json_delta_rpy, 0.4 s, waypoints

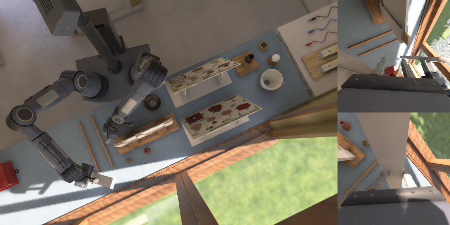R 577 -229 250, 24 5 -97, 86 -47 19, 50. L 386 -112 251, 35 -57 -75, 90 -2 44, 44. Base. Camera 503 214 1520, -13 3 -99, 23 97 0

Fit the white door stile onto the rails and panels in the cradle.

{"right": {"position": {"x": -44.6, "y": 19.4, "z": 68.5}, "rotation": {"roll": 25.5, "pitch": 8.5, "yaw": -16.5}, "grip": 0.36}, "left": {"position": {"x": 13.6, "y": -2.3, "z": 9.1}, "rotation": {"roll": -14.3, "pitch": 18.1, "yaw": 17.7}}, "base": {"forward": -0.1, "left": -0.1, "turn_left": 0.0}}
